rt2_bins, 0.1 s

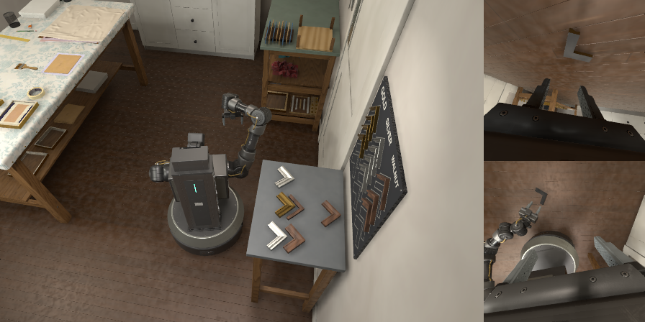R 393 -234 683, 0 0 -100, 0 -100 0, 110. L 503 -47 169, 53 -47 -71, 67 74 0, 54. Base. Camera -1126 -207 2198, 62 -3 -79, -7 -100 -1

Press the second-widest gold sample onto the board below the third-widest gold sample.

0 128 128 128 128 128 128 0 128 128 128 128 128 128 129 128 128 128
